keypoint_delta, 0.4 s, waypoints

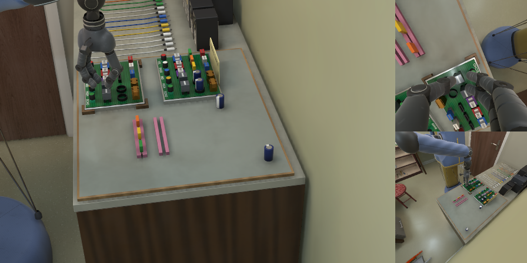R -310 1012 1648, -1 100 0, -94 -1 35, 20, tips 0 -22 177, 15 20 178, -15 20 178. Base. Camera 1112, -2 59 81, 100 3 0

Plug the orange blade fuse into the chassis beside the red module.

R601520394499501517504501480i500500500m500500500
